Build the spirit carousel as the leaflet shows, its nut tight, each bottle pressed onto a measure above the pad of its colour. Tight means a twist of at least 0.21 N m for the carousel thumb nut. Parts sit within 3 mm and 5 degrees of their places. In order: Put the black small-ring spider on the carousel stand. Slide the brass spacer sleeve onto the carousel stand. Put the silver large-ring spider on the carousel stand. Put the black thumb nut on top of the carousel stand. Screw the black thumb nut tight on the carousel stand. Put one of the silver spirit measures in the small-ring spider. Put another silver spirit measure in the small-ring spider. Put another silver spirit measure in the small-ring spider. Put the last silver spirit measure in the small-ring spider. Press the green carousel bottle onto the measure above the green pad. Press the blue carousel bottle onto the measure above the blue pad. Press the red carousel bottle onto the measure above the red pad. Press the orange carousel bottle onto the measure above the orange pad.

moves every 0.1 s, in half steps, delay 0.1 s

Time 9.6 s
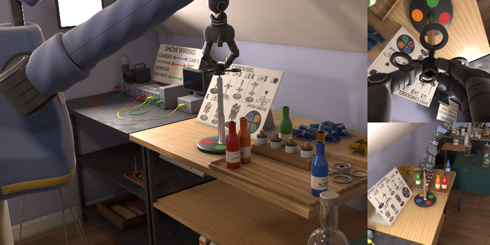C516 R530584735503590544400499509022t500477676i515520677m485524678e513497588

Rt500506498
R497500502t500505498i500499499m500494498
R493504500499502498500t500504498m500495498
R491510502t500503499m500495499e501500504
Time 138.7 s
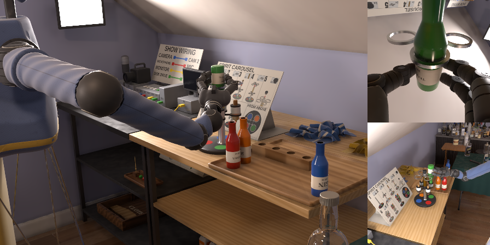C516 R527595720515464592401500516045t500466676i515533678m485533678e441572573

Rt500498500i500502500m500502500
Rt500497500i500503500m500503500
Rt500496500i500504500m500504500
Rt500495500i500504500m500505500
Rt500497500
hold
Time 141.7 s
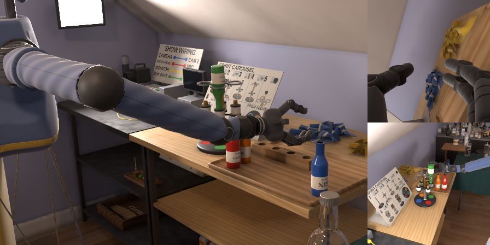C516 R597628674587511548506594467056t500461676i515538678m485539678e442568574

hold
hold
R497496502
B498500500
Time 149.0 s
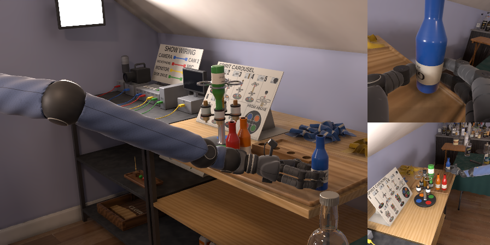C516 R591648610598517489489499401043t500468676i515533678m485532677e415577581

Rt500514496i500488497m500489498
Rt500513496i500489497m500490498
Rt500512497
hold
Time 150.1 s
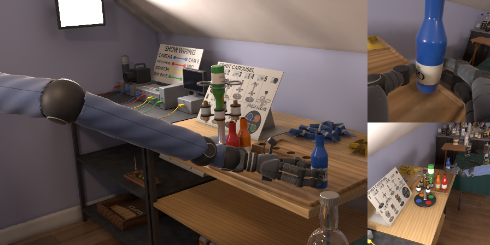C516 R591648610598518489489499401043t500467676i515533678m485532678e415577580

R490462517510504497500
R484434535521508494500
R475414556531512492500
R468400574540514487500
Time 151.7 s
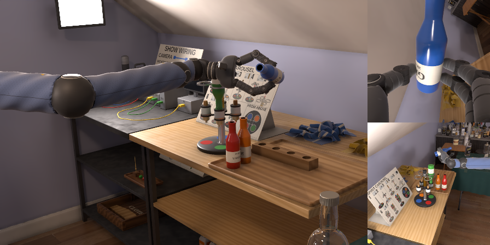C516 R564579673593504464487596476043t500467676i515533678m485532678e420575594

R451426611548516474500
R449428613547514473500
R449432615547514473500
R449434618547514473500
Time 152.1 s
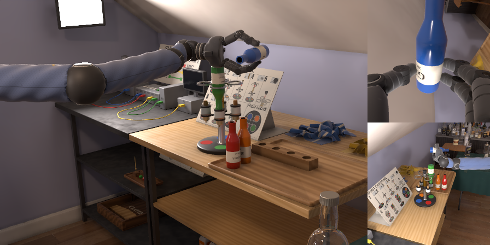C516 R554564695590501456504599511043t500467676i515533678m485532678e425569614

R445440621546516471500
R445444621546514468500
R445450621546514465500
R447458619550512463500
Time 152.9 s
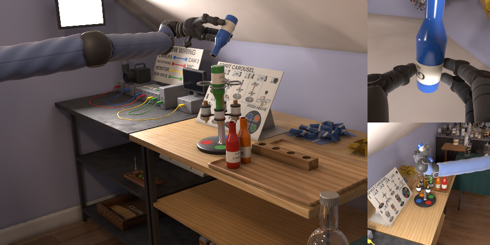C516 R533551742580492441554551566043t500467676i515533678m485532678e422554669

R460538590552500439500
R469544563543498448500
R483538528530498463500
R498540497517498480500
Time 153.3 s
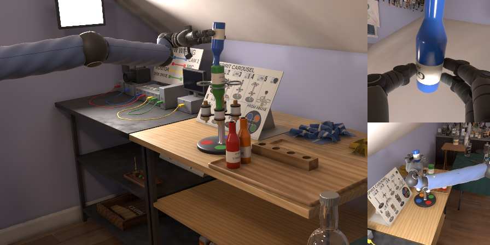C516 R528559756576483437565506576043t500467676i515533678m485532678e415559689

R504552482
R504570485502500499500e498560511
R500582493
R495582504
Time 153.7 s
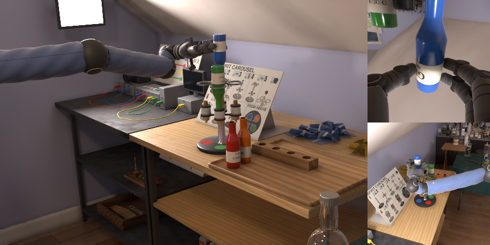C516 R529573753575482437564501577043t500467676i515533678m485532678e415567691

R496564501
R494540499
R496516498
R496500501
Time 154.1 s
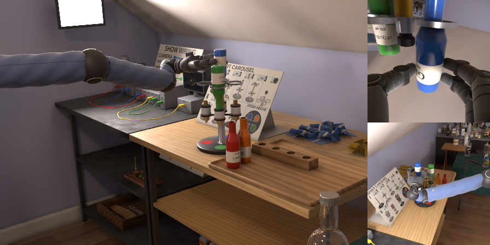C516 R529584753575482437565501576043t500467676i515533678m485532678e415573691

hold
hold
R496504501499500496500
R496514501
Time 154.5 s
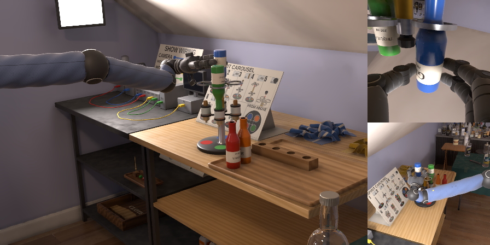C516 R529584753575481437565501576043t500467676i515533678m485532678e415573692

R497524502499500496500
R497528502t500513496i500488497m500490497
R494532502t500518494i500484496m500486496
R494530502t500519494m500485496
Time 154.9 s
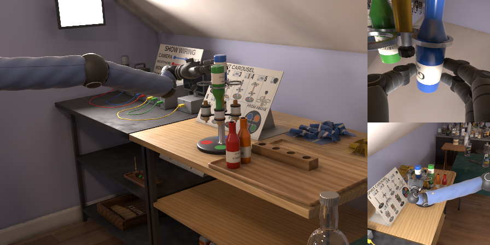C516 R529591753575480437565500576042t500468676i515533678m485532678e414578693

R496524501t500520494i500483495m500484496
R496518501
R496510501
hold
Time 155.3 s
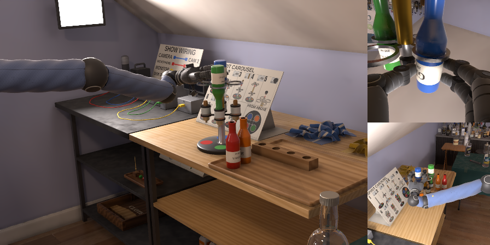C516 R529594753575479437565499576042t500468676i515533678m485532678e413581694

R496506501
hold
R496504501
R496492501
R496480501e496504505
R496480501
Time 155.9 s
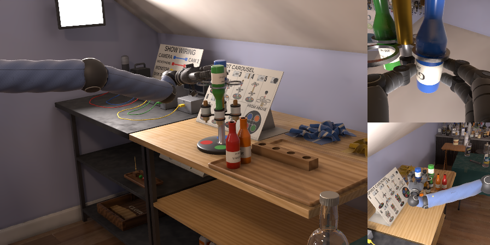C516 R529594753575480437565500576042t500468676i515533678m485532678e413580694

hold
hold
hold
R496494501
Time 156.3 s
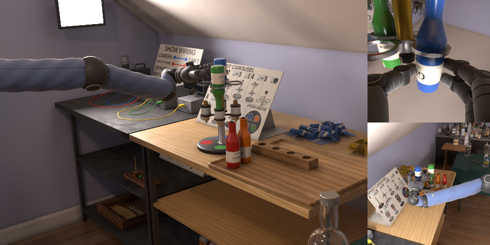C516 R529592753575480437565500576042t500468676i515533678m485532678e413580694

hold
R496498501
R497504500
R497506500
R496504501
R496500501t500510497i500491498m500492498
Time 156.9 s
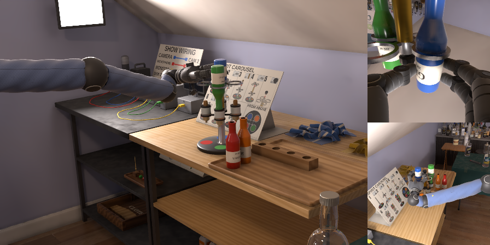C516 R529593753575480437565500576042t500468676i515533678m485532678e413581694

Rt500501500i500499500m500499500
Rt500499500i500501500m500501500
Rt500498500i500503500m500503500
Rt500497500i500504500m500504500
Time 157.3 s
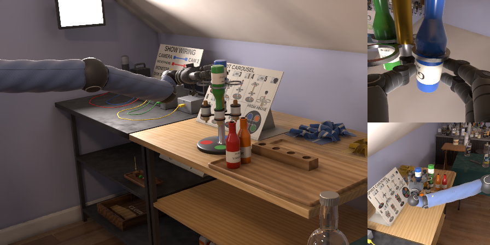C516 R529594753575480437565500576046t500466676i515534678m485534678e413581694

Rt500495500i500504500m500504500
Rm500503500
Ri500501500
hold
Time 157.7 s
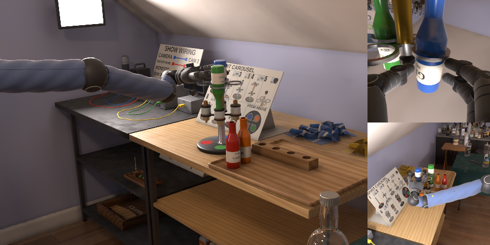C516 R529594753575480437565500576055t500461676i515538678m485538678e413581694

hold
hold
hold
R494498502
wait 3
R478492514504500505500
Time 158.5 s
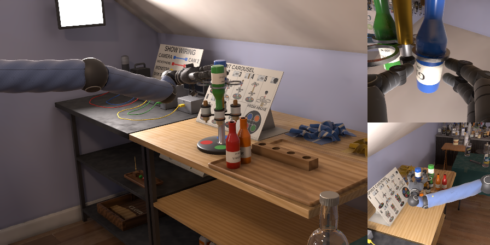C516 R529594753575480437565500576055t500461676i515538678m485538678e413581694

R460488530506500508500
R452482539509500508500
R455480536509500508500
R461480532509500508500
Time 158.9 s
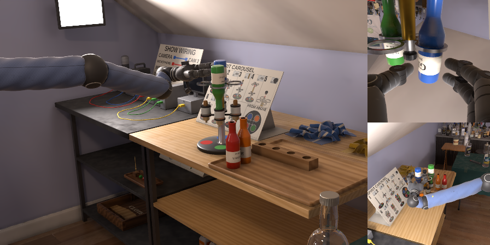C516 R522592759576487436564500577055t500461676i515538678m485538678e413575695

R467482522510500507500
R474482505517492502500e520482463
R478480487522484496500e534472425
R480478473527480492500t500499500i500501500m500501500
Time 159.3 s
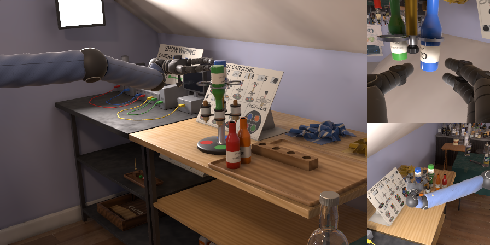C516 R516590762579495439561494579055t500461676i515538678m485538678e416569688

R478480461534474489500
R481478442546466485500
R483484420558462481500t500498500i500502500m500502500
R481496404570466480500
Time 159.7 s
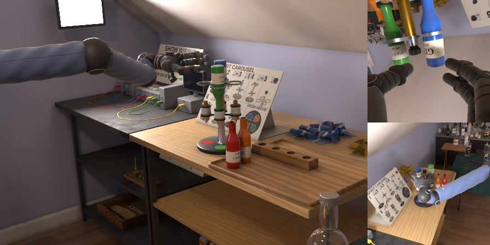C516 R512586753590503457541467585057t500460676i515539678m485539678e424558662

R479510396577470483500t500497500i500502500m500503500
R478524394578478487500i500502500e510530343
R478534394578486487500t500497500i500503500m500503500e505554339
R478544394579492489500i500502500e496568344
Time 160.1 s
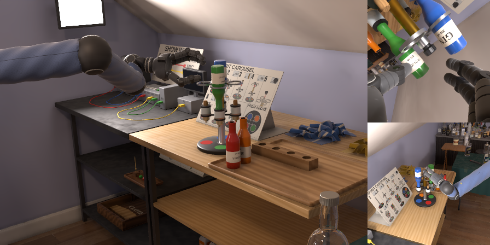C516 R508589733598510480520423560062t500457676i515541678m485541678e426559629

R479552396580496490500t500497500i500503500m500503500e485580349
R483558400581498492500e476592361
R486566411581500495500t500497500i500503500m500503500e471610377
R490566423574500495500e463622398
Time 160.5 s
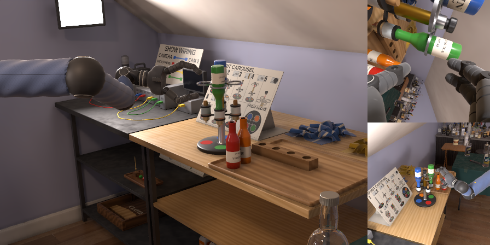C516 R505601711599513490513401507068t500454676i515544678m485544678e422574601

R492562436566500495500e461628407
R495562444565502497500i500501500e451632411
R497564445565504497500e439630415
R497568445566504498500e436616418
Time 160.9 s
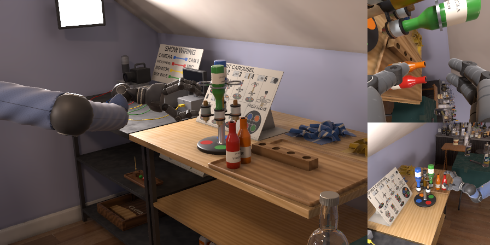C516 R504614698599515495512410459071t500453676i515546678m485546678e413597583

R497566452563502498500e435608426
R498560461556502498500
R499560466552502499500
R504562462556504501500e431596454
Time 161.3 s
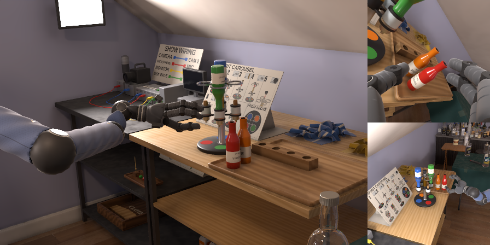C516 R505628689599516500510436424071t500453676i515546678m485546678e401618572

R509566458560504500500e428586454
R515570456563504501500e429578458
R528574457564504502500e434572465
R540572460560504503500e445562476
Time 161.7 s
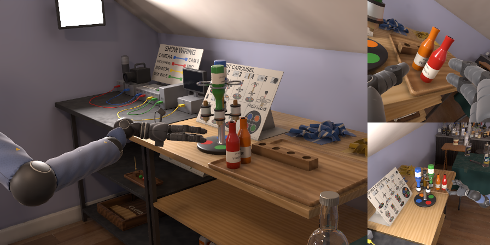C516 R508642680598517503508474404071t500453676i515546678m485546678e387634564

R544554475541502502500e467542492
R542530489523502500500e486522505
R524508499
R507500502
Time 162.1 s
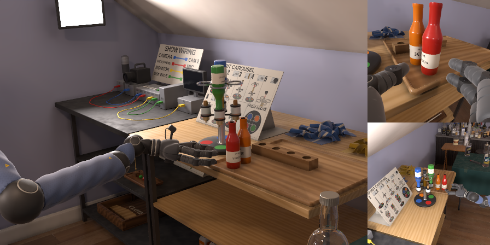C516 R517652675598517506505501400071t500453676i515546678m485546678e383640564

R497496502500498500500
hold
hold
hold
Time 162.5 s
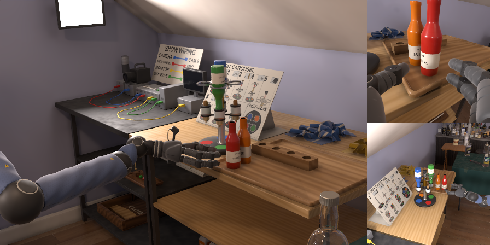C516 R518652675598517506506501400071t500453676i515546678m485546678e383640564

hold
R500496503
R501496504
hold
hold
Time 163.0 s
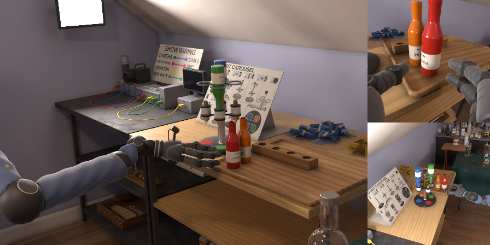C516 R518652675598517506506501400071t500453676i515546678m485546678e383640564

hold
R510496497
R521496494
R532498496
R536502501499500498500
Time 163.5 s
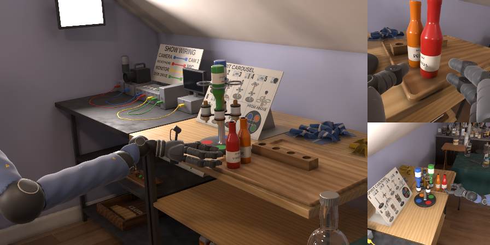C516 R521652674598517506506501400071t500453676i515546678m485546678e384640565

R538504504e514500519
R536504505e514498519
R532502503e510500517
R525500504t500504500i500496500m500496500e508502514
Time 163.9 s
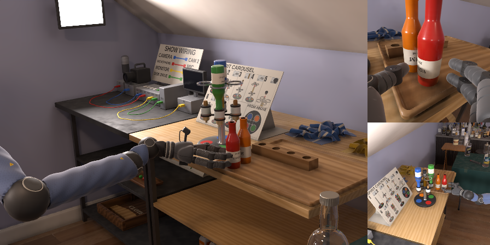C516 R529654675598517506506500400071t500453676i515546678m485546678e387640569

R516498501t500512500i500488500m500488500
Ri500488500m500488500
Rt500511500i500488500m500488500
Rt500504499i500496499m500496499
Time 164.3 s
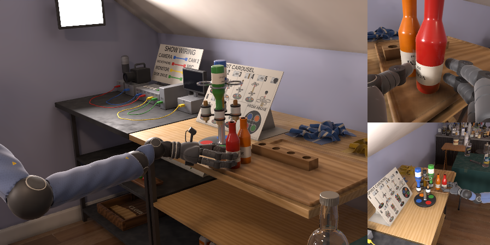C516 R533654675598517506506500400050t500463676i515535678m485535678e388640570

Rt500511497i500492498m500492498
R498496501t500517496i500488497m500488497
R498488501t500516496i500488497m500488497
R498478501t500517496i500486497m500486497
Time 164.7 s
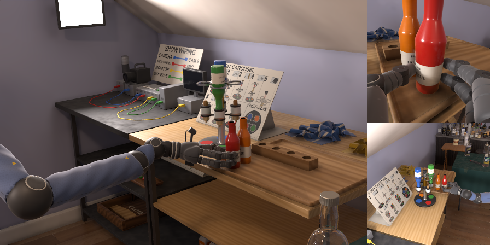C516 R533654675598517506506500400042t500468676i515532678m485532677e388640570

R498466501t500516496
R498462501t500515496i500487497m500487497
R497472502t500514496i500488497m500489497
R497486502t500513497i500489498m500490498
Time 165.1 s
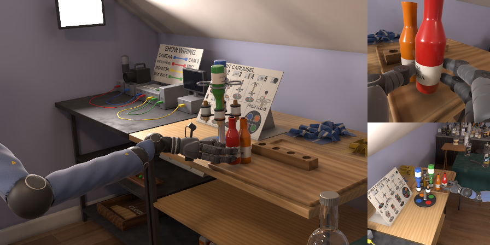C516 R533649675598517506506500400042t500467676i515532678m485532678e388639570

Ri500490498
Rt500512497m500491498
Ri500491498
Rt500511497
R497496500m500492498
Rt500510497
Ri500492498
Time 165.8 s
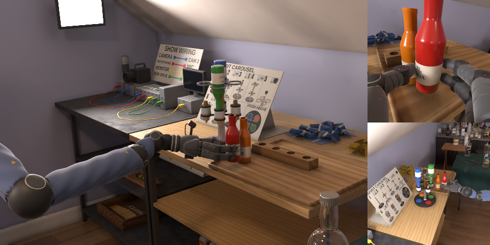C516 R533648675598517506506500400043t500467676i515532678m485532678e388639570

hold
hold
R492474506492498499500e509484496
R484450512478496497500e516468491
R472422523458494494500e526446488
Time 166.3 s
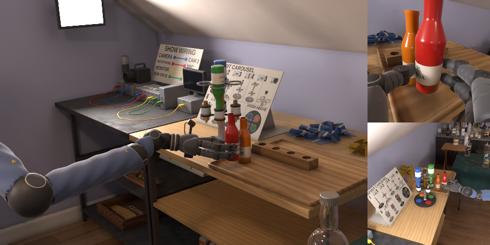C516 R531644676599516506507493401043t500467676i515532678m485532678e389635568

R461412534440490490500e533432488
R456404541429490488500e538420491
R454406542423490487500e541412494
R452406546420490487500e543406500
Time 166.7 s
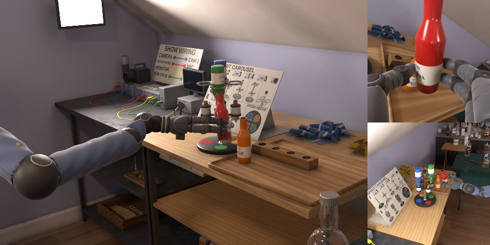C516 R523626683599511506511448416043t500467676i515532678m485532678e397619566

R454410545420492487500e542402506
R456414545424494489500e540404513
R459416546427494489500e538406517
R462422546430496490500e534418525
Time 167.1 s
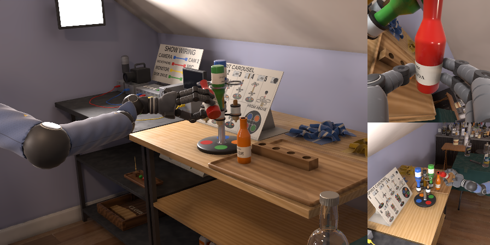C516 R514609692600506507509410456043t500467676i515532678m485532678e406598569

R465426546433496490500e533418528
R467430550436498491500
R471428552437500489500t500512497i500492498
R473430558437500489500
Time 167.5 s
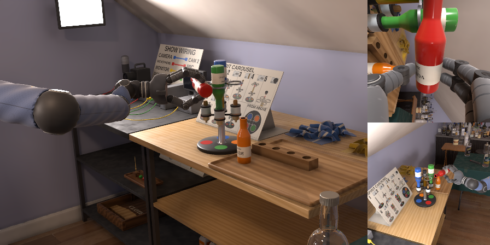C516 R508595701600502506502400502043t500467676i515532678m485532678e413576577

R475428564432502489500
R477426570424502489500
R483424575420504487500
R491432574418506487500
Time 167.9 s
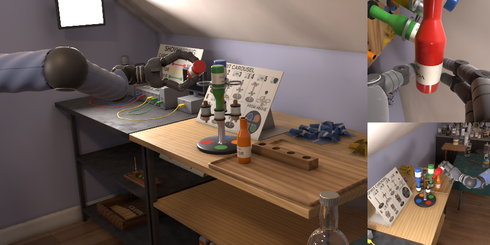C516 R504580715600495505493416553043t500467676i515532678m485532678e418552590

R496434575418508487500
R499438573417508489500
R504438572417510489500
R511442569418512487500
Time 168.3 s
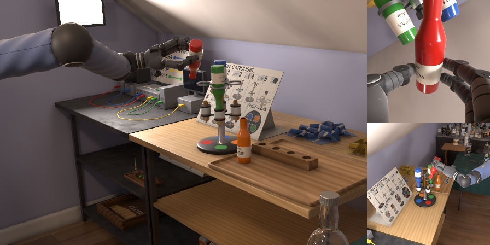C516 R505567729599488504492462592043t500467676i515532678m485532678e421542603

R520454560432510489500
R530472543452508493500
R532510519476504498500
R525546506
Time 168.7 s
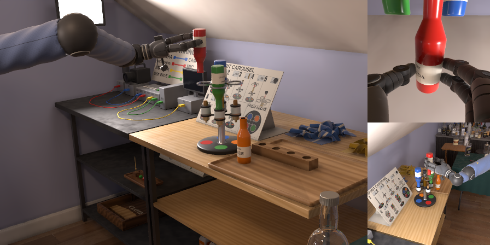C516 R511562739599483502497499600043t500467676i515532678m485532678e422537614

R513572500
R501584502
R496576501500500500500
R496560501
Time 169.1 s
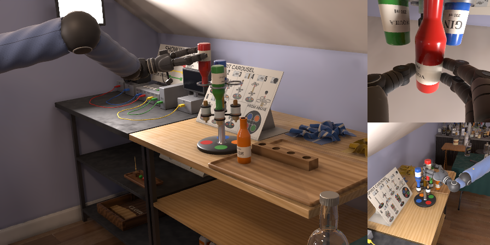C516 R513579739599483503497499600043t500467676i515532678m485532678e422536621

R497534502
hold
hold
hold
